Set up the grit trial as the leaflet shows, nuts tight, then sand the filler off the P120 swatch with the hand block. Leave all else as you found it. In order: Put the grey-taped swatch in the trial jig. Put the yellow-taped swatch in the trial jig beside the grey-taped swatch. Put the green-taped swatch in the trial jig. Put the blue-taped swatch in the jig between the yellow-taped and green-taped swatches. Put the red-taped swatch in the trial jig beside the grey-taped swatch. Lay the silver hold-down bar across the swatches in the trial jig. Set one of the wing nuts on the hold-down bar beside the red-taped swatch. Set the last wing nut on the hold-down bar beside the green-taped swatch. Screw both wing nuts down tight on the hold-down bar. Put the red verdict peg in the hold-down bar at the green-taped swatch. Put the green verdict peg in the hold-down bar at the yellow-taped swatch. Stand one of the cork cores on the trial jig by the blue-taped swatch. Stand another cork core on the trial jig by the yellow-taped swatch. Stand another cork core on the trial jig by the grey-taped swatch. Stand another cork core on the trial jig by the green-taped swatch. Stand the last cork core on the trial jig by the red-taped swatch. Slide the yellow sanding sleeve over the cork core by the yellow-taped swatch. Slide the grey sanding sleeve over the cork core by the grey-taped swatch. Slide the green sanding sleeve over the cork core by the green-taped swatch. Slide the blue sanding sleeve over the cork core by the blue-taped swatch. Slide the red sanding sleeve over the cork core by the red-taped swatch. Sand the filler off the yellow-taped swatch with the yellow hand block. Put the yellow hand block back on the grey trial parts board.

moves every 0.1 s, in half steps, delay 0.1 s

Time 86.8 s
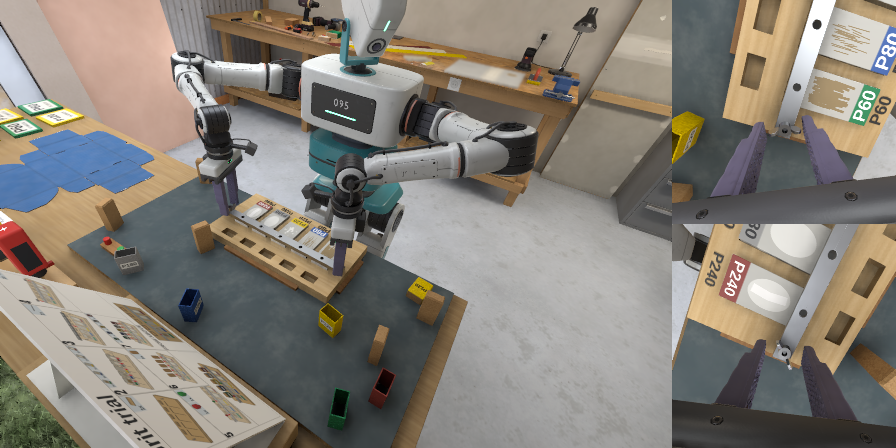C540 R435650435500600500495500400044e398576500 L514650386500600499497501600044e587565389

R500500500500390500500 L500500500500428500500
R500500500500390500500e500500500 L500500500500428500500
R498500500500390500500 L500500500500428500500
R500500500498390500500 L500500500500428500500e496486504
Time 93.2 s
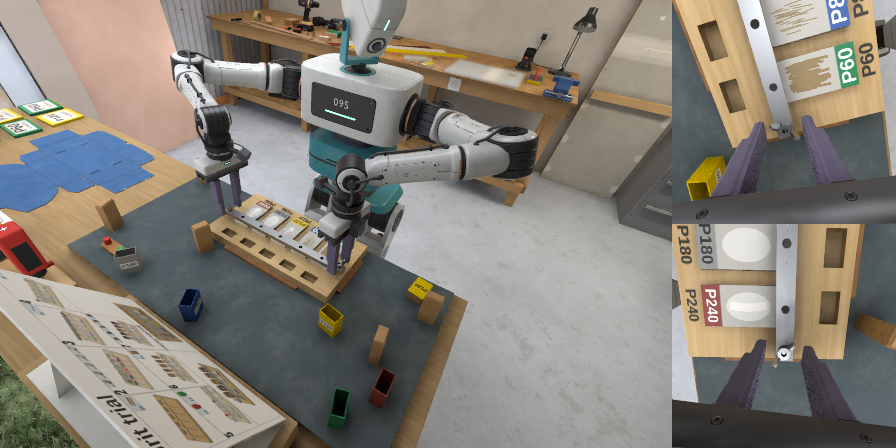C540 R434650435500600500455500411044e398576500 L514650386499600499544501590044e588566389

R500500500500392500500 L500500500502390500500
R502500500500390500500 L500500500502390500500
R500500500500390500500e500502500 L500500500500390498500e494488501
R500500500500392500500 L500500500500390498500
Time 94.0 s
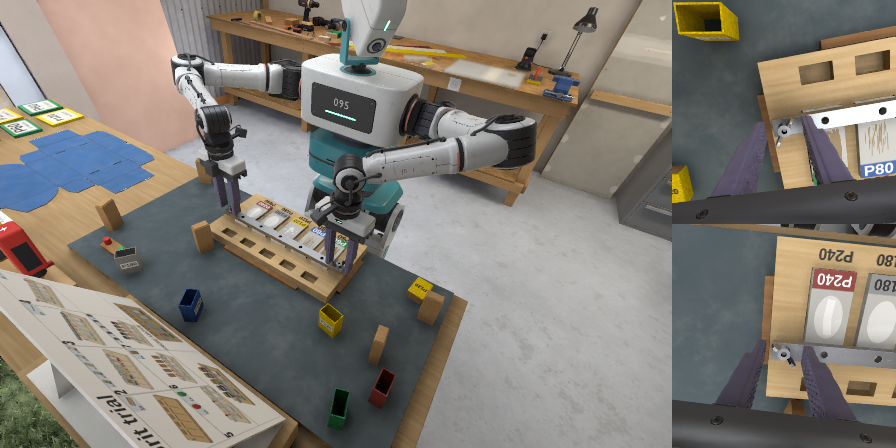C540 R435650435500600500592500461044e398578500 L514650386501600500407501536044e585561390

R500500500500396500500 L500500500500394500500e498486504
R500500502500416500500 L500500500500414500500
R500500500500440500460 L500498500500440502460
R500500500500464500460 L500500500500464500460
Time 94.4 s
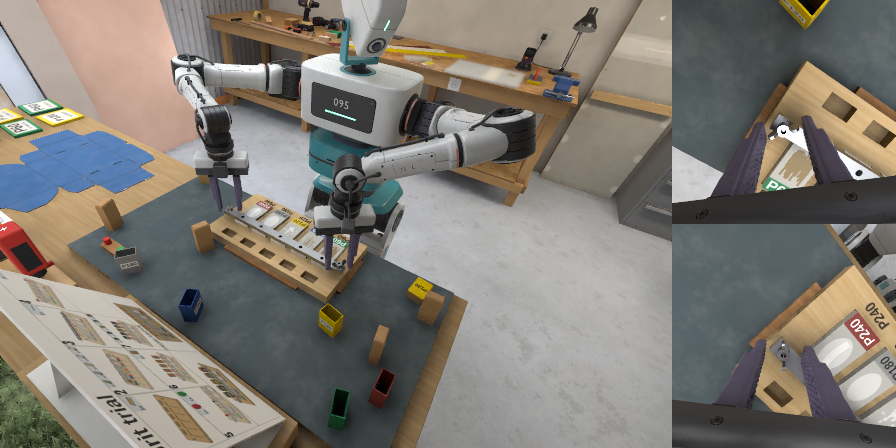C540 R435650435500600500597500523044e397578501 L514650386501600500404500473044e585559391

R500500498500482500460 L500502500500482500460
L498500500500494500463
R500500500500500500467
hold
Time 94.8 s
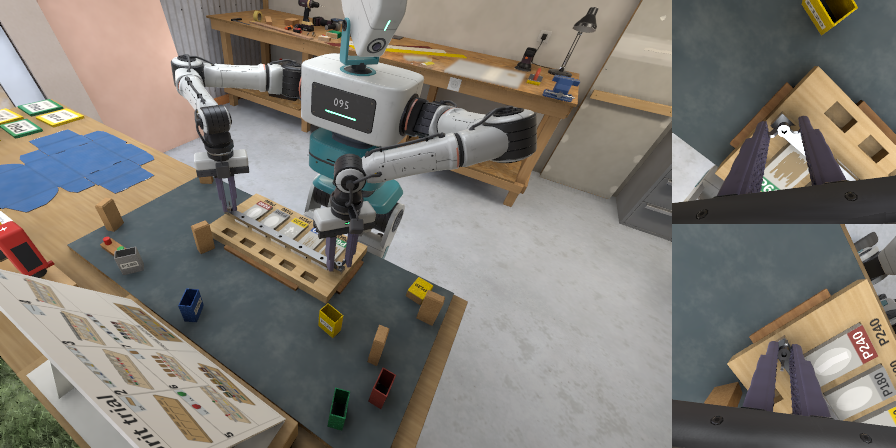C540 R435650435500600500595500531014e398579500 L514650386501600500406501465036e585559391

hold
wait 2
L498500500500550502500e502502500
L498500500500600502500
L500500500500618500500
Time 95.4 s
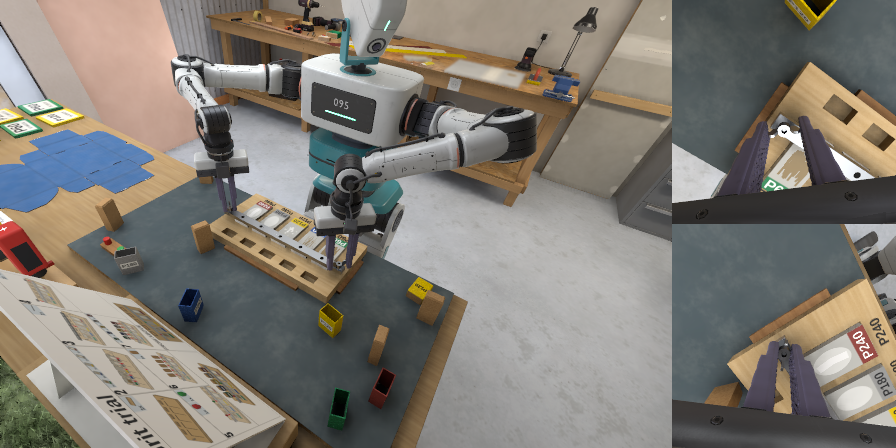C540 R435650435500600500595500531014e397579500 L514650386501600500400501501036e585559391

L500500500500618500500e506512497
L500500500500618500500
L500500500500618500500e504512496
L500500500500618500500
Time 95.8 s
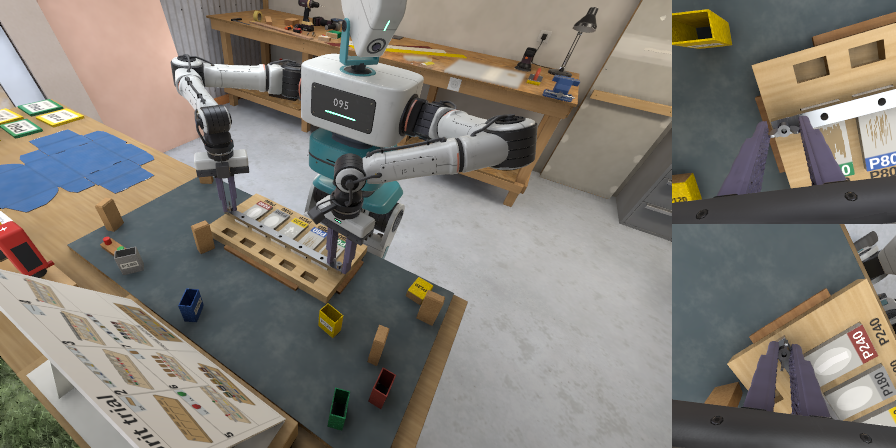C540 R435650435500600500595500531014e397579500 L514650386500600499437501578036e586562390

L500500500500618500500e502508498
L500500498500618500500
L500500498500618500500
L500500498500618500500e504510498
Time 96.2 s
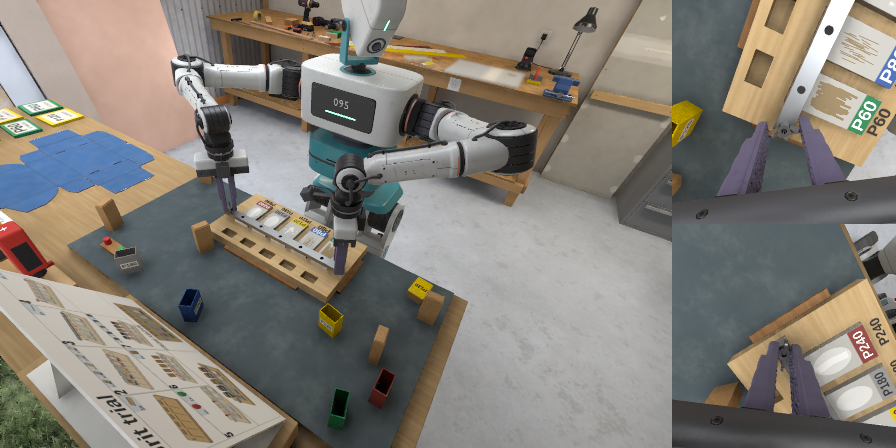C540 R435650435500600500595500531014e397579500 L514650387500600499521501598036e587565389

L500500498500618500500
L500500498500618500500
L500500498500614500500e502508498
L500500498500592500500
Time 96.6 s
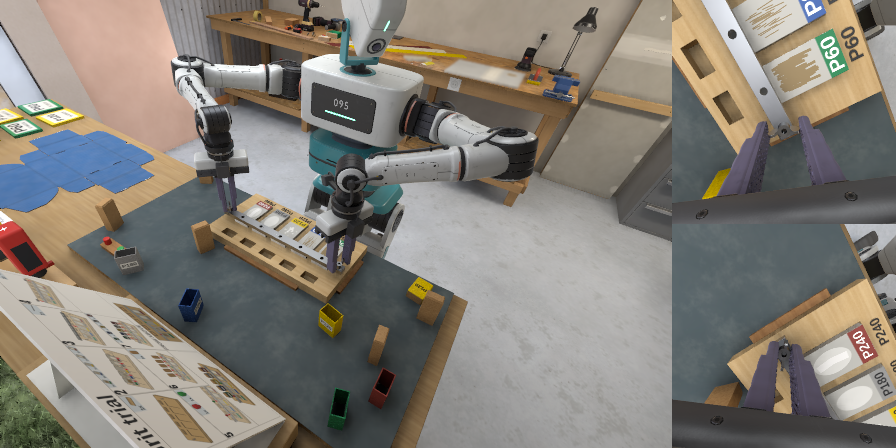C540 R435650435500600500595500531014e397579500 L514650387499600500589501546036e588567389

L500500498500562500510
L500500498500536500507
L500500498500518500500
hold
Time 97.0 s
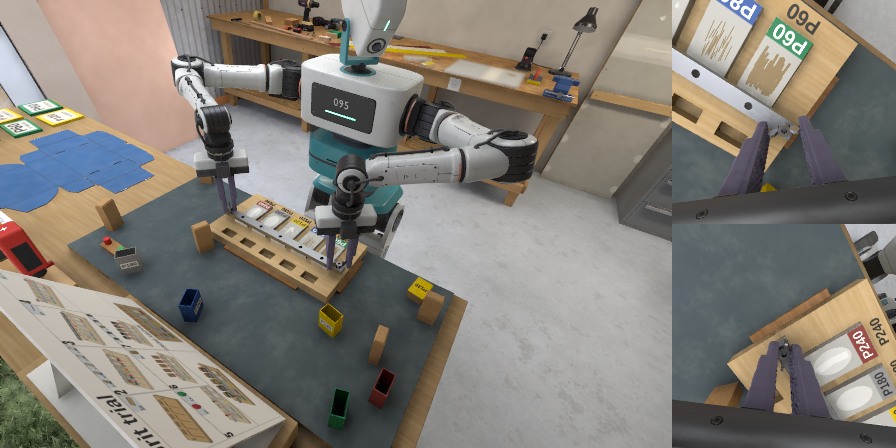C540 R435650435500600500595500531014e397579500 L514650387499600500599501515036e588568389

hold
hold
L500500500
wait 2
L500500500500454500500e498492502
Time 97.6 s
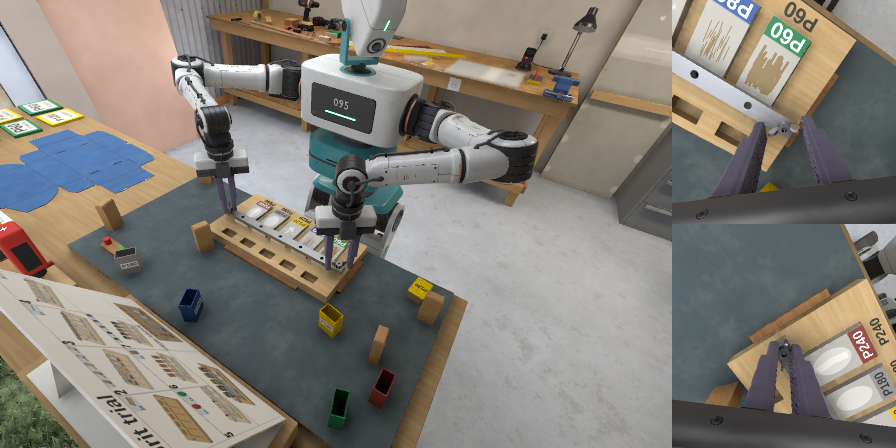C540 R435650435500600500595500531014e397579500 L514650386499600500599501515043e588568389

L500500500500406500500
L500500500500388500500e496490502
L500500500500388500500
L500500500500388500500e498490502
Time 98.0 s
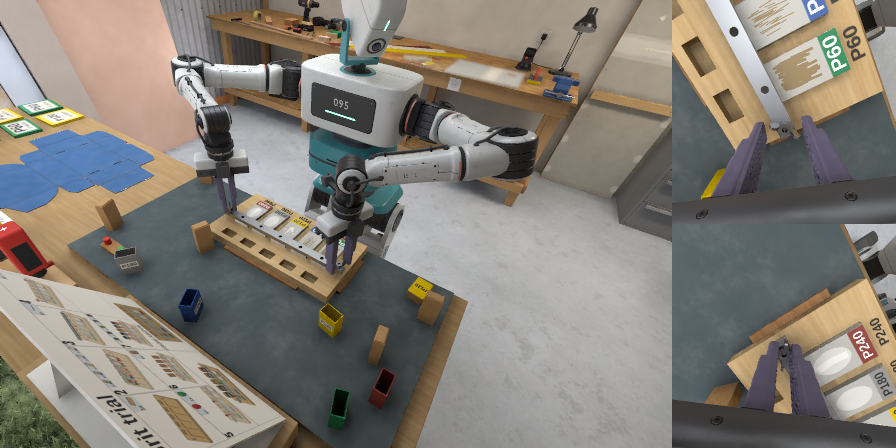C540 R435650435500600500595500531014e397579500 L514650386499600500561501579043e588566389

L500500502500388500500
L500500502500388500500e494486503
L500500500500388500500
L500500500500388500500
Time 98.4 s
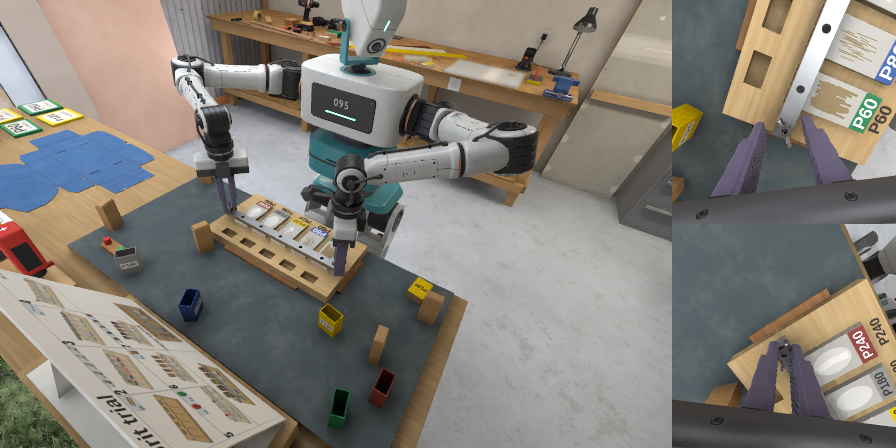C540 R435650435500600500595500531014e398579500 L514650386500600499481501598043e587564389

L500500500502388500500e498490502
L502500500502388500500
L500498500500388500500e494484503
L500500500500388500500
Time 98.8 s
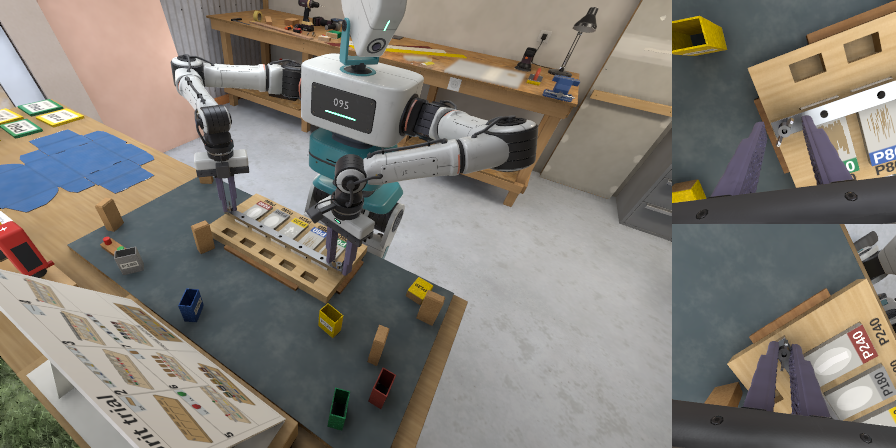C540 R435650435500600500595500531014e397579500 L514650386500600500414500551043e586562390

L500500500500392500500e494488503
L500500500500414500500
L500500500500440500460
L500500500500466500460
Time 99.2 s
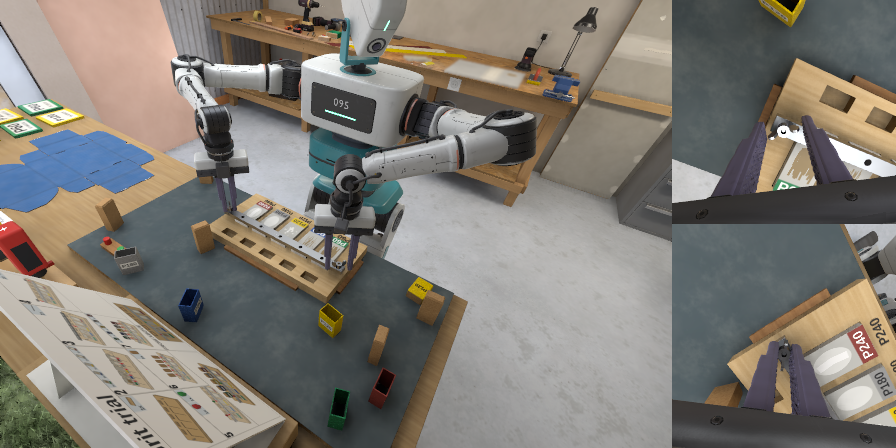C540 R435650435500600500595500531014e397579500 L514650386501600500401501489043e585560390

L500498500500484500460
L500498500500494500500
L500500500500498500460
L500500500500500500490
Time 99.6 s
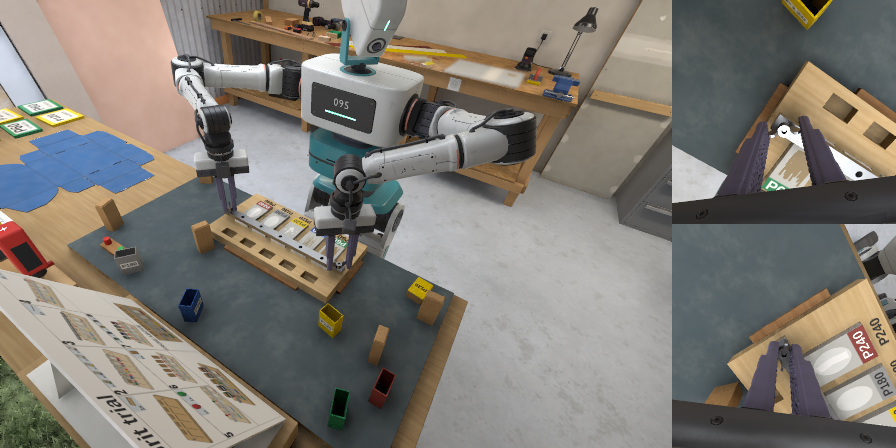C540 R435650435500600500595500531014e397579500 L514650386501600500402501481036e585560390

L500500500500500502490
L500500500500500502490
hold
L500500500500500500500
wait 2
L500500500500508500500
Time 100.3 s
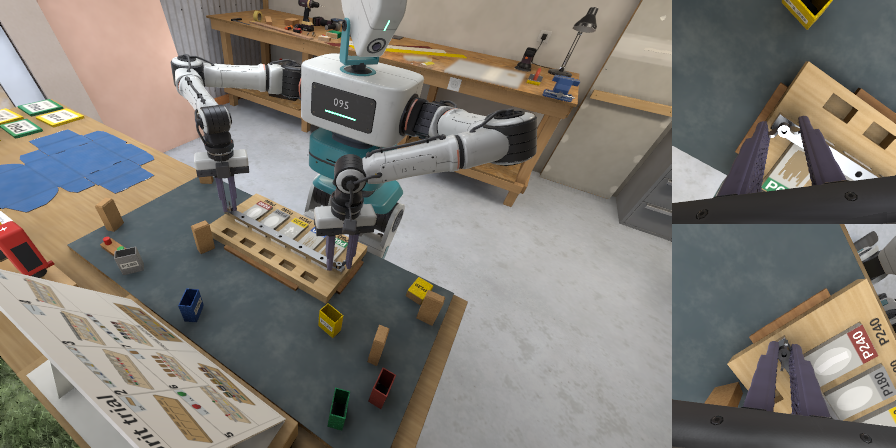C540 R435650435500600500595500531014e398579500 L514650386501600500402501481036e585560391

L500500500500514500500e498496502
L500500500500512500500
L500500500500508500510
L500500500500504500507
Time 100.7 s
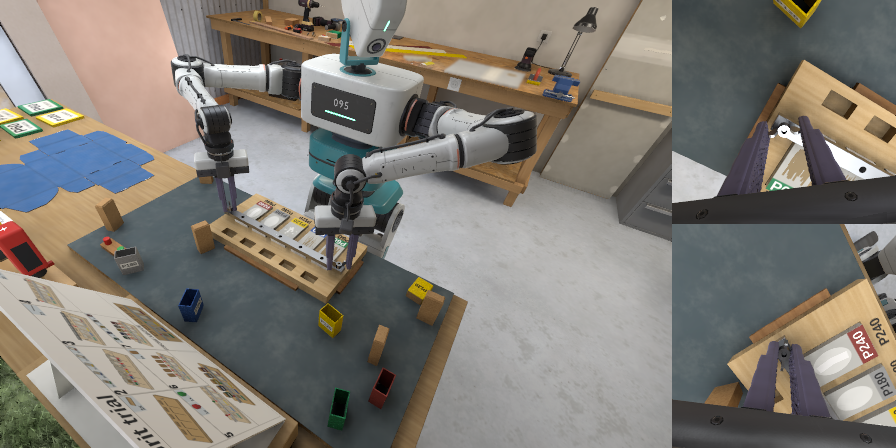C540 R435650435500600500595500531014e397579500 L514650386501600500401501489036e585559391

hold
hold
hold
hold
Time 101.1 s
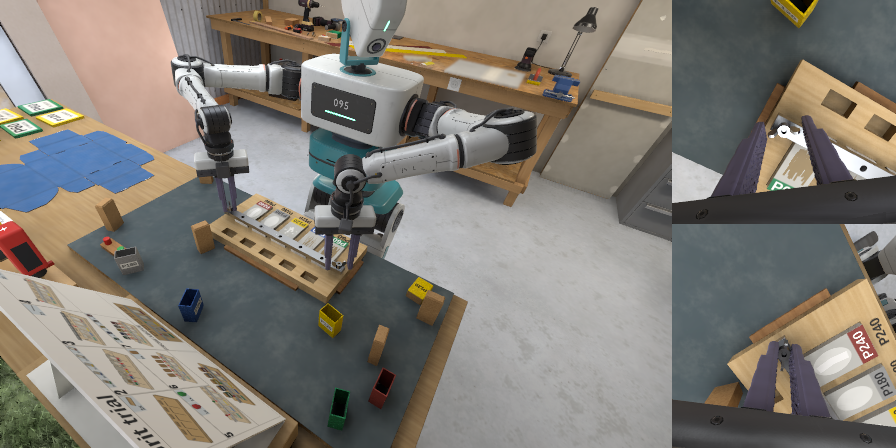C540 R435650435500600500595500531014e397579500 L514650386501600500401500490043e585559391

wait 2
L500500500500464500500
L500500500500426500500
L500500500500412500500e496486504
L500500502500410500500
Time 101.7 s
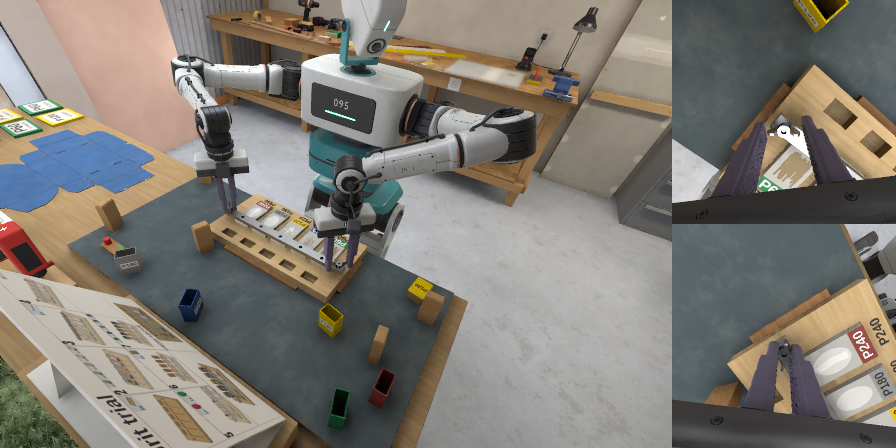C540 R435650435500600500595500531014e397579500 L514650386501600500410501456043e584558391

L500498502500410500500
L500500500500412500500e495486505
L500500500500412500500
L498500502500414500500e489476509
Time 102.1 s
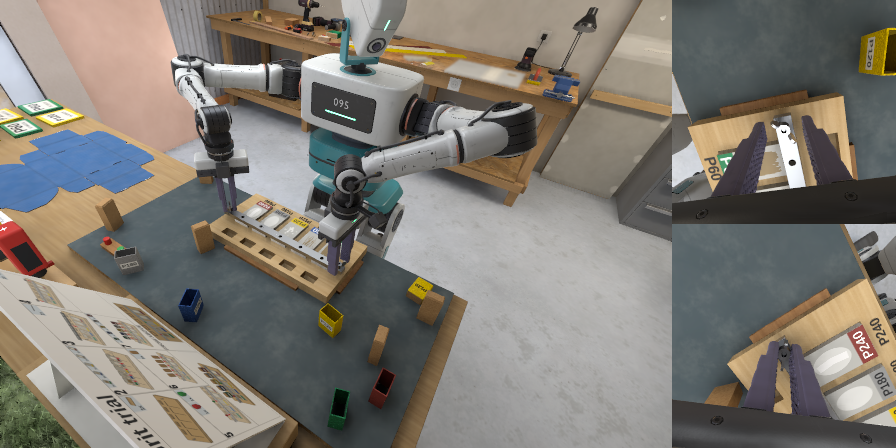C540 R435650435500600500595500531014e398579500 L514650386501600501457501410043e583555392

L498500504500430500500e460424534
L498498500502448500460e438398551
L501494492500468500460e457434539
L501498494500488500460e486480515
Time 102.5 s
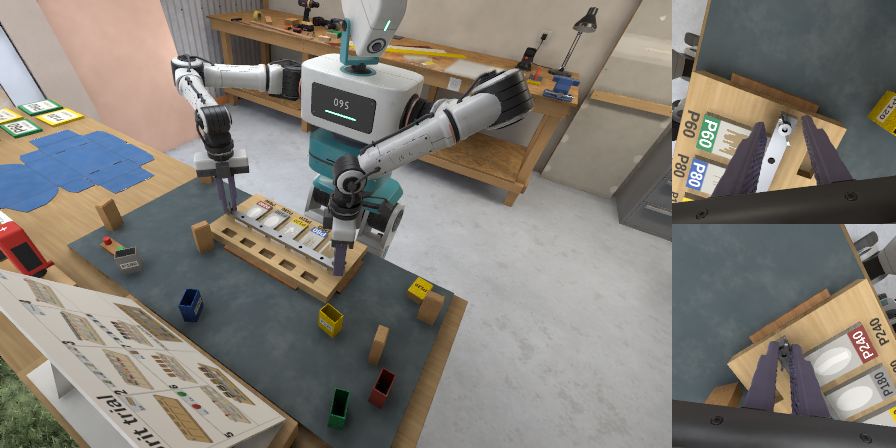C540 R435650435500600500595500531014e398579500 L514650386500600501504501400043e574540400

hold
L500498500500502500473
L500498496
hold
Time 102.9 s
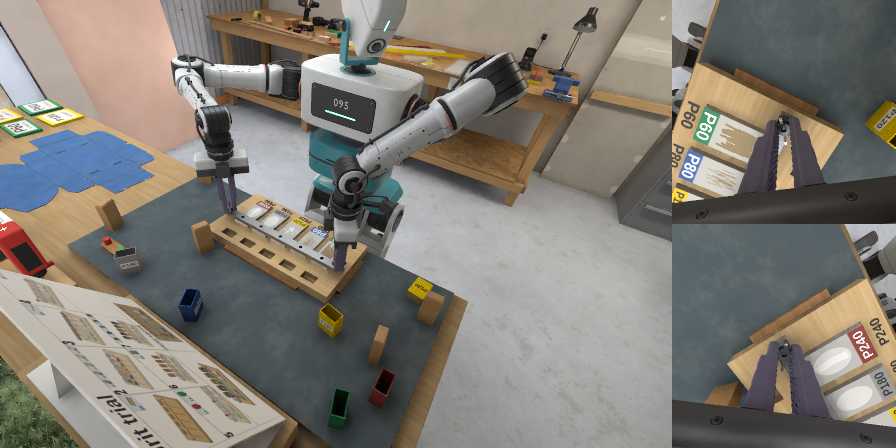C540 R435650435500600500595500531014e397579500 L514650386500600502506502400014e574540400

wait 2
R500500500500546500500e500492500 L500498496500530500500e513516489
R500500500500594500500 L500498496500560500500e531540473
R500500500500612500500 L500498496500572500500e540558466
R500500500500612500500 L500498496500572502500e540562468
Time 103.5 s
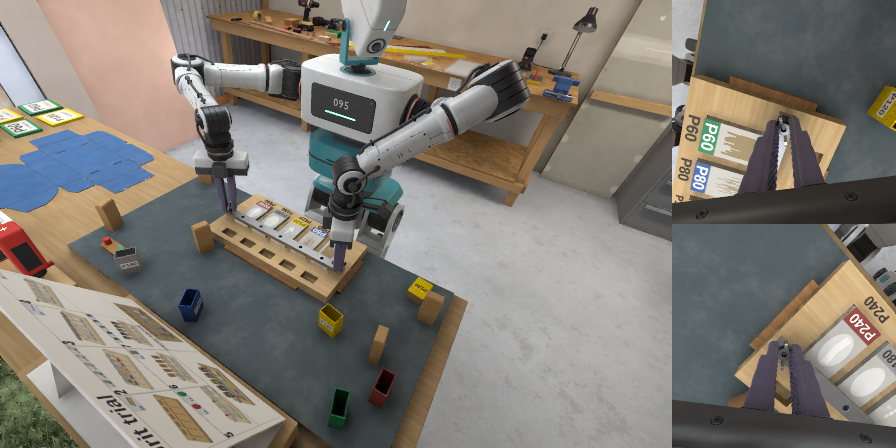C540 R435650435500600500599500487014e398577501 L514650387501600502478502402014e578547396

R500500500500612500500 L500498496500572502500e535566472
R500500500500612500500 L501498494500572500500e527558477
R500500500500614500500 L501500494500572500500
R500500500500614500500 L498500496498572502500
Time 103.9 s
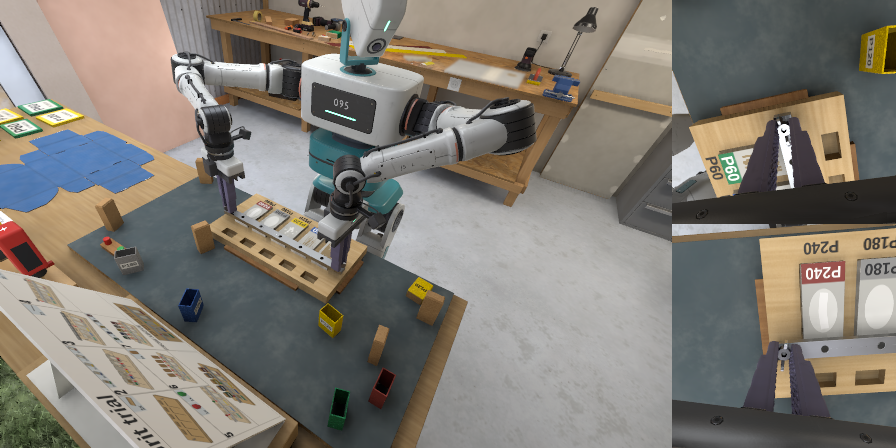C540 R435650435500600500556500417014e398577500 L514650386502600502432502427013e584558391

R498500500500612500500e500496498 L498500496498572502500e502506498
R498500500500614500500 L498500496500572500500
R498500500502614500500 L498500496500572500500
R498500502502616500500e502494496 L498500496500572500500
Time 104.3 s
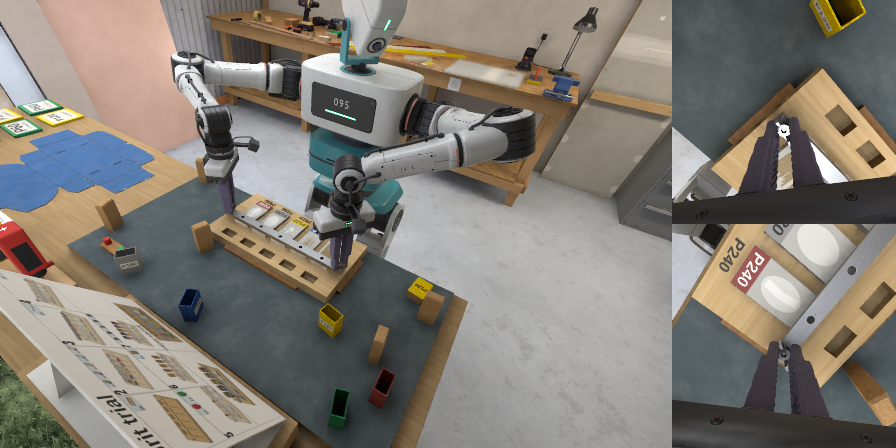C540 R435650435500600499476499403014e398576500 L514650386502600501404502471013e584560390

R500500502500616500500 L498500496498572500500
R500500502500618500500e502492500 L498500496498572500500e502504498
R500500502500620498500 L499500494498574500500
R500500502500612498500 L499500494500570500500
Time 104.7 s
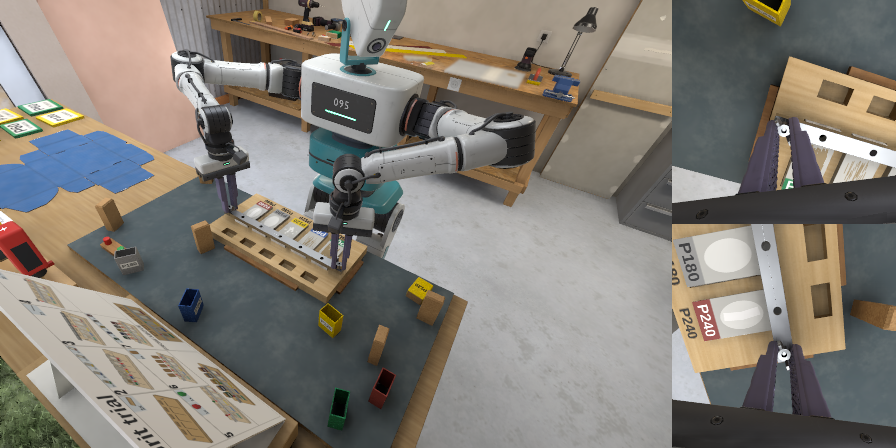C540 R435650435499600500412499452018e398575500 L514650386502600500403502523013e585561390

R500500502502574498500 L500500496500544500500
hold
R500500500500512500500 L500500496498506500500
hold
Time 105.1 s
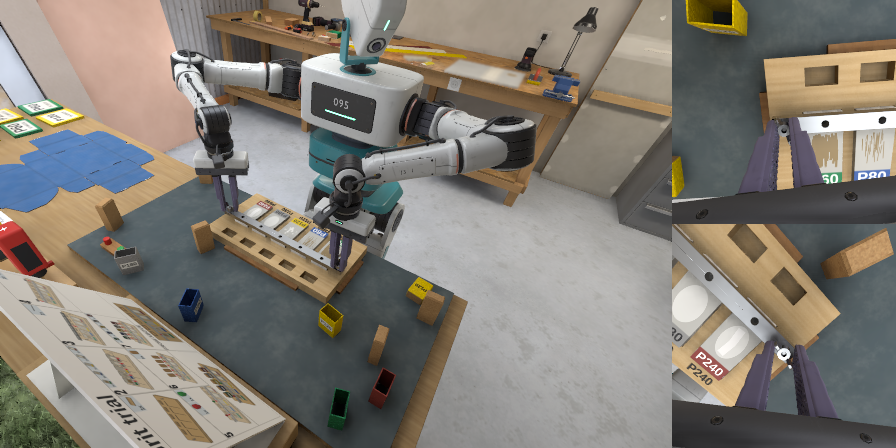C540 R435650435500600500401500489023e398575500 L514650386501600500411501546013e586562390

L500500496498510500500
L500500496498542500500
L500500496498576500500e502502500
Re502492498 L500500496498592500500
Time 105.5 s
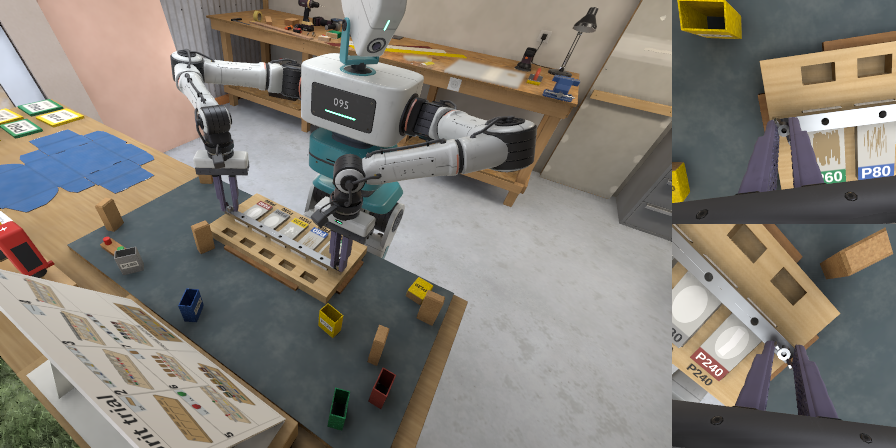C540 R435650435500600500401500490023e398575500 L514650386501600500423501563013e586563390

L500500496498596500500
L500500496498598500500
L500500496498598500500e504508498
L500500496498598500500
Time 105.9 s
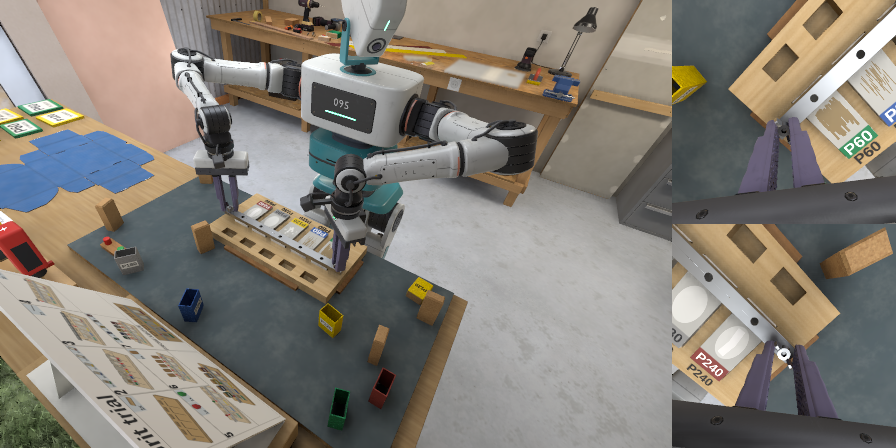C540 R435650435500600500401500490023e398574500 L514650386500600500480500598013e587565389

R500500500500508500500 L500500496498592502500
L500500496498560502500
hold
hold
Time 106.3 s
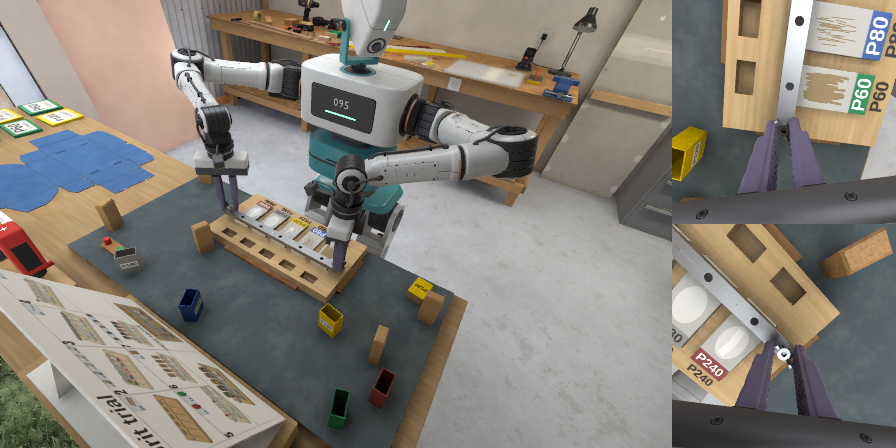C540 R435650435500600500400500490023e398574500 L514650386499600500529500596014e588566389

hold
L500500496496548500500e504498500
L500500496498592502500
L498500496498608502500e502504500
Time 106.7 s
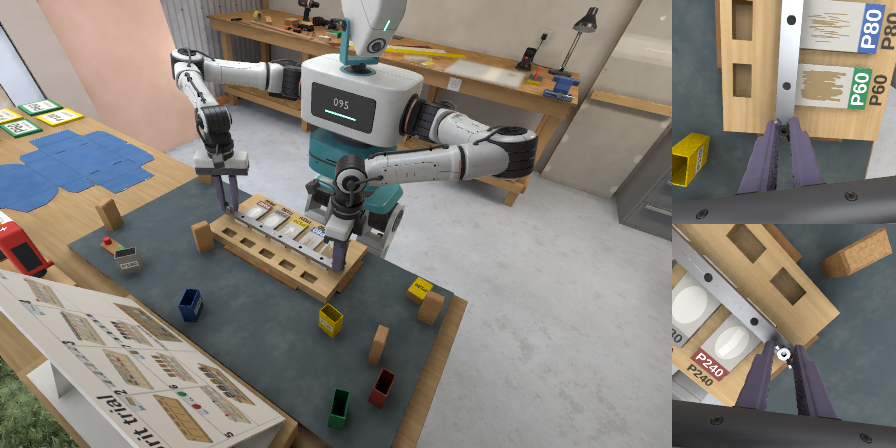C540 R435650435500600500400500490023e398574500 L514650386499600500549501587014e588567389

L498500496498608502500
L498500496498610502500
L498500496498604502500
L500500496498568502500e504500500
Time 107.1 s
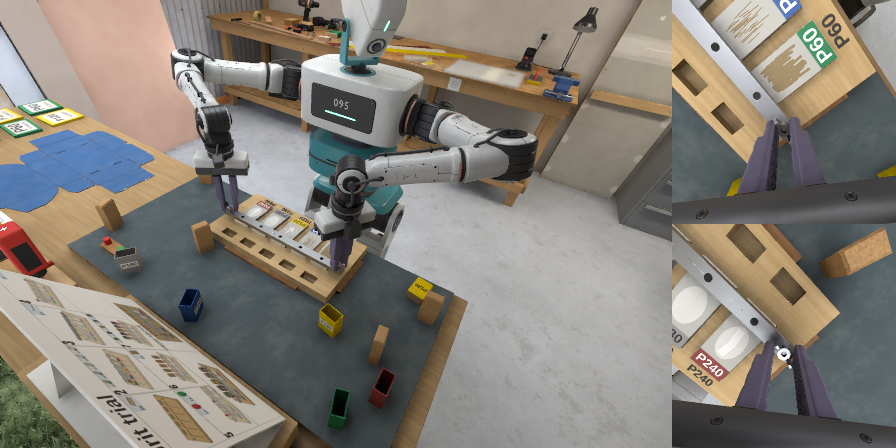C540 R435650435500600500400500490023e398574500 L514650386499600501595501530016e588569389

L498500496498530502500
hold
hold
L498500496498552502500
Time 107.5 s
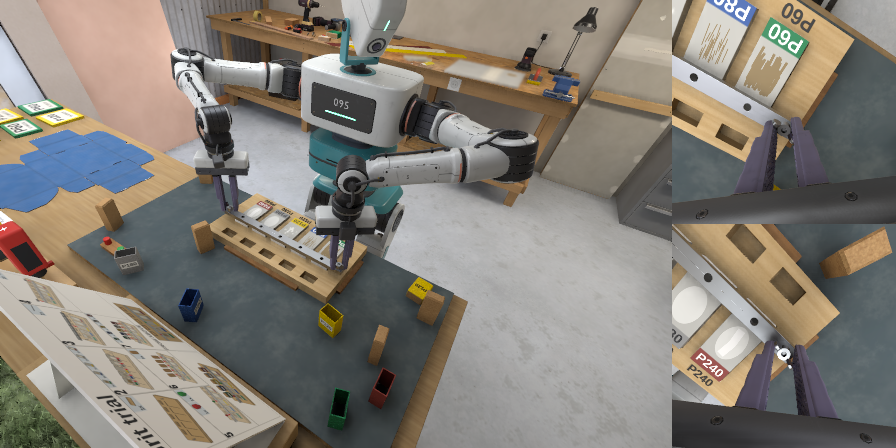C540 R435650435500600500400500491023e398574500 L514650386499600501599501513018e588568389

L498500496498588502500
L498500498498568502500
L498500498
L498500498500514500500
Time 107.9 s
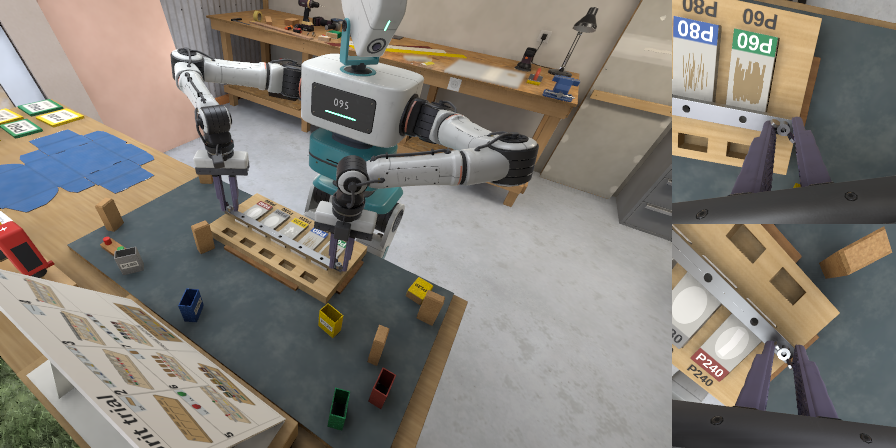C540 R435650435500600500400500491023e398574500 L514650386499600501597502475021e589570388

hold
hold
R500500500500506500512 L498500498498510502512
hold
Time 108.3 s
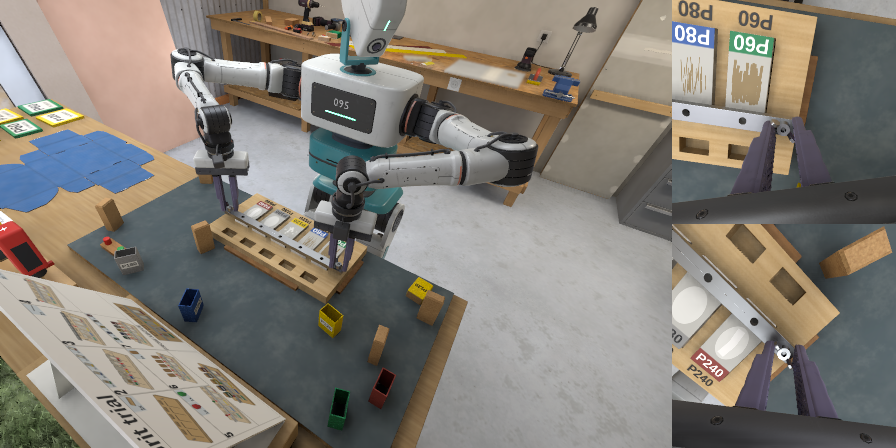C540 R435650435500600500400500491023e398574500 L514650386499600501597501475022e589570388

hold
hold
hold
hold
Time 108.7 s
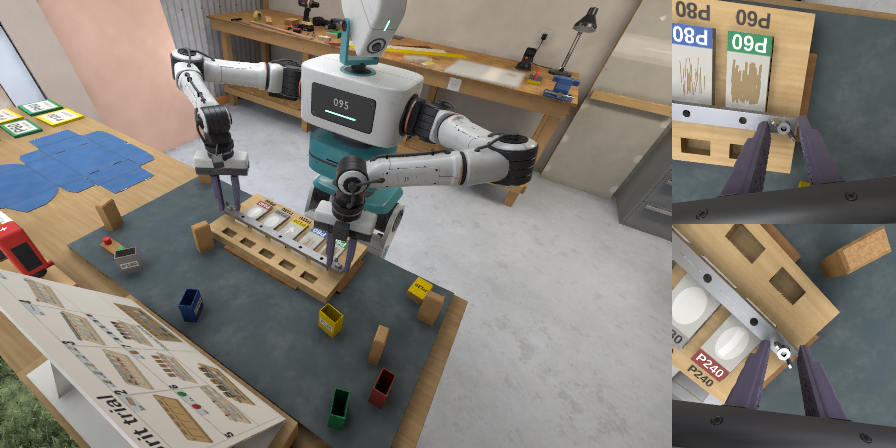C540 R435650435500600500400500492035e398574500 L514650386498600501596502472034e589570388

R500498500 L500496502
R500484500 L500480502
R498464500 L502458500500498500500
R494440497500502500500 L509432495500492500500e513468510
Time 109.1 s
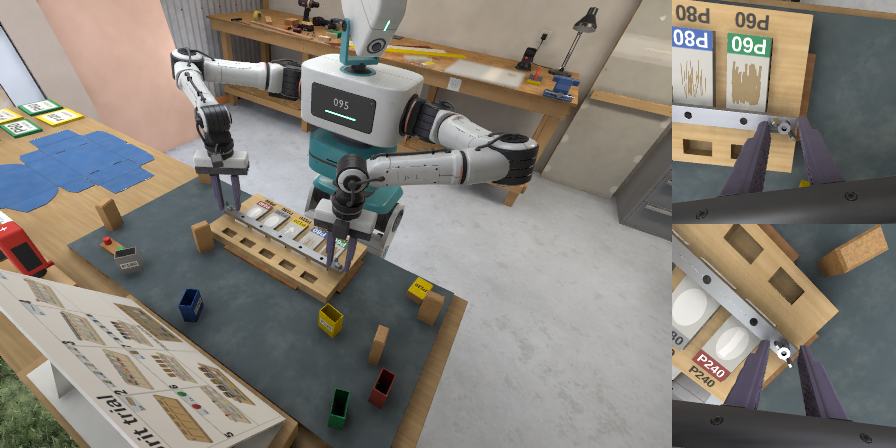C540 R435647435500600500400500493035e398573501 L514647386498600501596502471034e589568389

R487424492500506502500 L521414488500484500512e524462515
R456428479498518504500 L556420472500460500500e552474522
R424446465497532506500 L590442456502436498500e577492527
R401474454495542507500 L605470446502422498500e587510530
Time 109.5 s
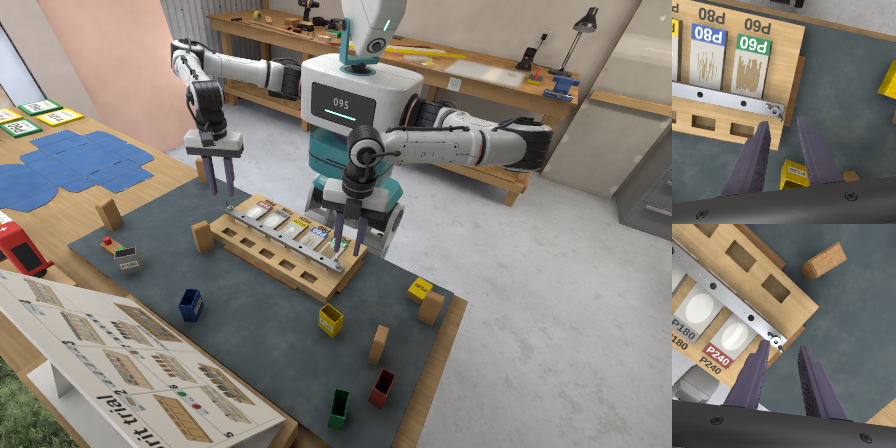C540 R428633432498600499400498503035e399567502 L522631382498600500600502493034e600563393

R393502451493548509500 L609492444500414500500e585520534
R389520451491552509500 L611504445500410498500e578526535
R387522451489556511500 L611508445500412498500e567530534
R389524449487556511500 L609512444500420498500e560530535
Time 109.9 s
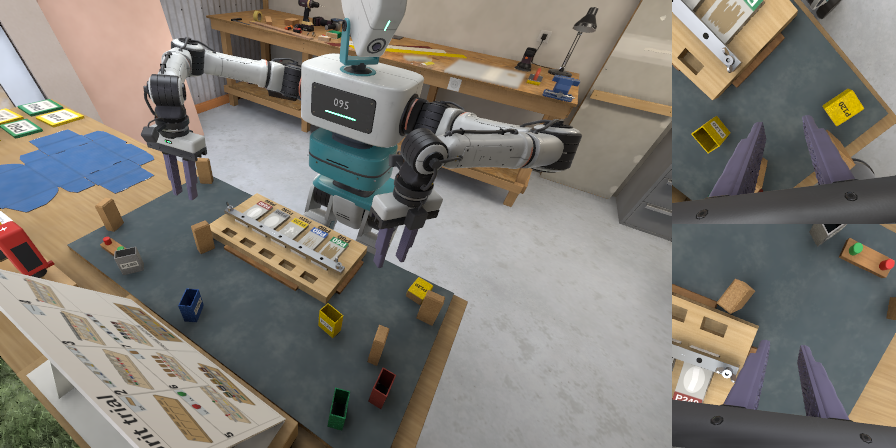C540 R404633422492600495408494539035e400568498 L546628370498600500584502554046e618569401

R389526449485556510500 L605518448500432498500e549528532
R389524449485554508500 L577524461500452498500
R389526451485550508500 L547528477498474498500
R393530451485544506500 L521520488498490498500
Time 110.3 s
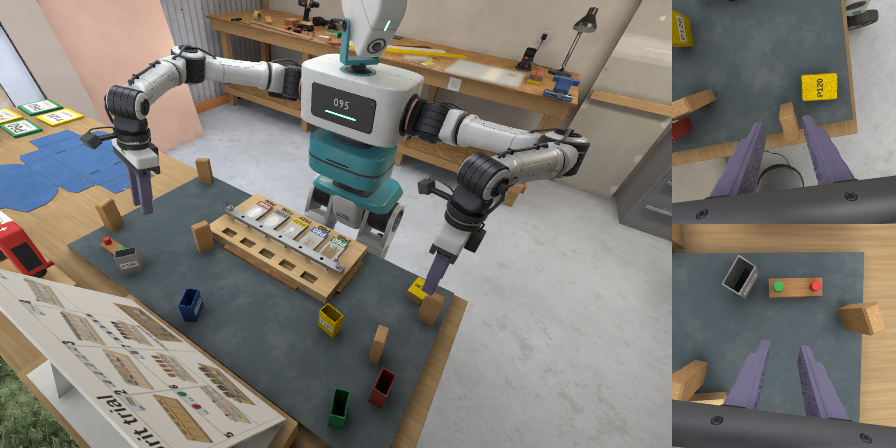C540 R381638411484598491432495573035e403573490 L565633360498600499552502585046e626574407

R405532455487536507500
R431534468491524505500
R460534481493512505500
R481522490496504504500
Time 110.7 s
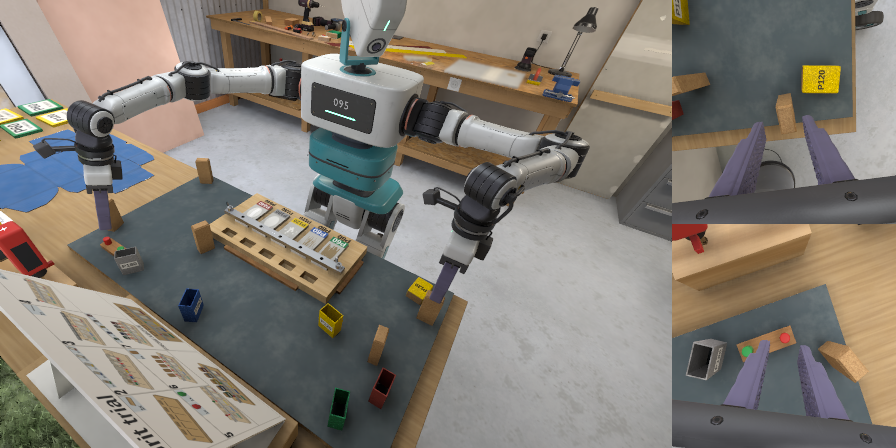C540 R363644403479597489451499587035e409579479 L567635359499600499550502587046e626574407

R494510497
hold
hold
R500522498
